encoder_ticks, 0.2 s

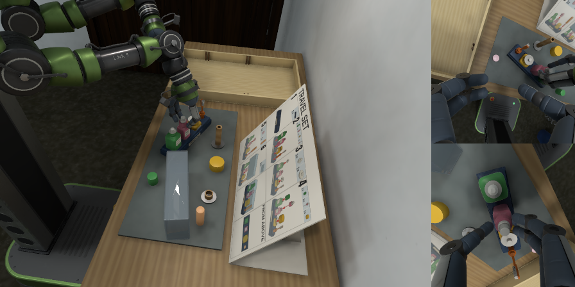R joints -45 23 64 -35 -80 -98, 495 119 104, -6 4 -100, -84 53 7, 29, tips 0 -24 146, 12 22 147, -12 22 147. L joints 34 -15 119 57 -98 74, 421 285 204, 41 -11 -91, 21 -95 22, 42, tips 0 30 129, 12 -29 130, -12 -29 130. Torso joints 759. Base. Camera 653 -553 713, -5 69 -72, 99 13 5
1536,2309,2772,1645,1139,928,29,0,-24,146,12,22,147,-12,22,147,2433,1876,3397,2699,929,2896,42,0,30,129,12,-29,130,-12,-29,130,759,0,0,2048

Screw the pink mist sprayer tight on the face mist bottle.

1556,2249,2860,1752,1337,542,29,0,-23,146,12,23,147,-12,22,147,2433,1876,3397,2698,929,2896,41,0,30,129,12,-29,130,-12,-29,130,759,0,0,2048
